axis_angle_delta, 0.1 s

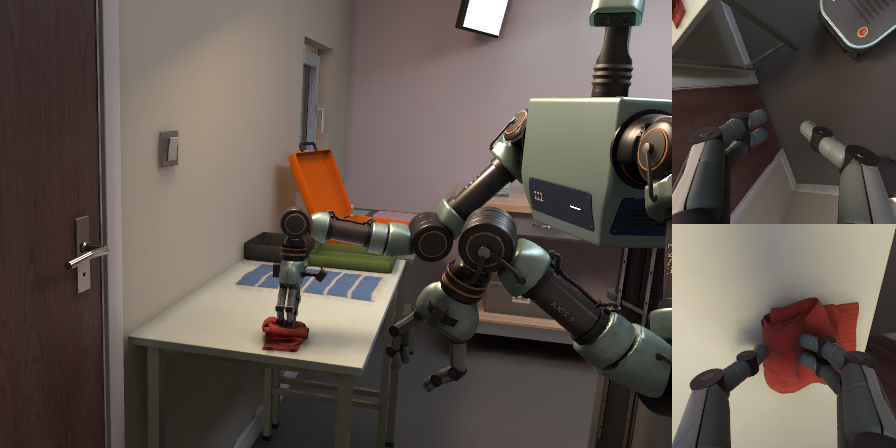R 587 -324 36, 2 9 -100, 33 94 9, 33, tips 0 -26 145, 12 25 147, -12 25 147. L 447 233 166, 24 -33 -91, -65 65 -40, 36, tips 0 27 145, 12 -26 146, -12 -26 147. Base. Camera 706 1040 538, -15 -97 -19, -99 15 5

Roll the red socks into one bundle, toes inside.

right position: -0.4 -0.6 -1.8; rotation: 0.33 -0.29 -0.90 1.5; gripper: 3.4; thumb: 0.0 0.0 0.0; index: 0.0 0.0 0.0; middle: 0.0 0.1 0.0
left position: 0.0 0.0 0.0; gripper: 3.6; thumb: 0.0 0.0 0.0; index: 0.0 0.0 0.0; middle: 0.0 0.0 0.0
base: 0.0 0.0 0.0
